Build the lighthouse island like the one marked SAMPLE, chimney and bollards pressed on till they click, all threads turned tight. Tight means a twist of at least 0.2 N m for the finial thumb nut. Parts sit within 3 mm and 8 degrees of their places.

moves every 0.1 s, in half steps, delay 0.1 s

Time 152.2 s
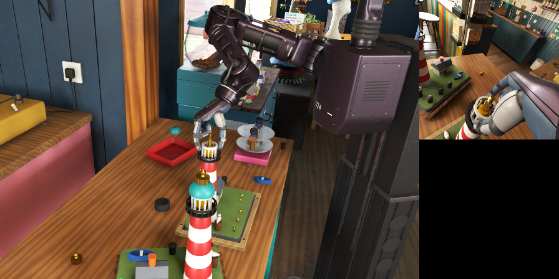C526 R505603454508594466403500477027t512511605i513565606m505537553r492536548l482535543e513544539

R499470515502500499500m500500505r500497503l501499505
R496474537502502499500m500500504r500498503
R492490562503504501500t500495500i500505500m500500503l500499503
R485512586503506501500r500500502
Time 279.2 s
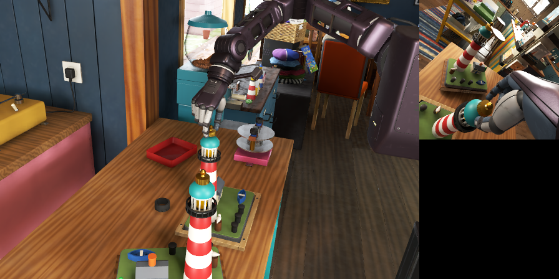C526 R506592454500600500451500413018t513518604i513561605m505536562r492534555l482533550e561523516

R501500497498418501500t500504500i500495500
R501500497498454501500t500504500i500499500
Rt499500500i500498500
Rt500505498i501493498m500500499
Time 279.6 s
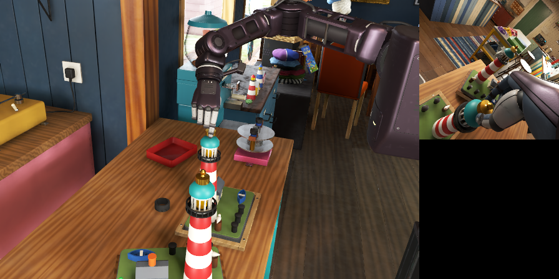C526 R506592454500600500497500400012t513522605i513557606m505536562r492534555l482533550e557534514

Rt500511497i501487496m500500497r500500498l500500498
Rt501515496i502484495l501500498
Rt501514496m500500497r500500497
Rm500500497l501501498
R499500498501528502500r500500498
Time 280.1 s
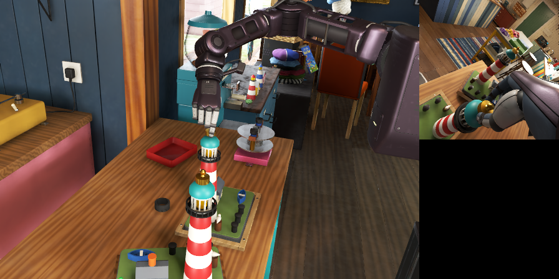C526 R506592454500600500497500400010t513524604i513555605m505537559r492534553l482533548e557534514

R499500498503572501500t501511497i502488497m500500497r500500498l500500498e529450515
R501498497500588500500t500507498i501491498r500500498l500500498
R501498497498572501500t500509498i501490497m500500497r500500498
R499500498498548501500t501510497i501487496r500500498l500500498e507436483
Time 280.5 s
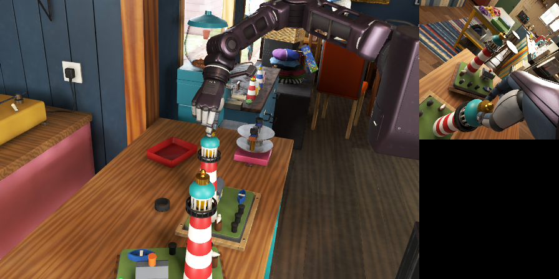C526 R506592454500600501461501408010t513524604i513556605m505537556r492534551l482533546e561526516

R499500498500538500500t501505499i500492498m500500498r500501498l500501498
R499500498501536502500i500493499m500501499l500501499
R500500500501534502500t501507498i501492498e492424446
R500498500500534500500t500506499i501493499r500501499e492430441
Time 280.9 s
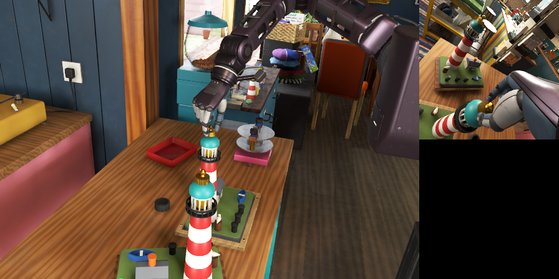C526 R506593454499600501435500424010t513523604i513556605m505537554r492534548l482534543e561513511

R502500499501536497500t500507499i501491498
R504502499501550497500t500508498i501490497
R500500500500566500500t501506498i501491497
R498498505499576503500t502507498i502490497e496554531
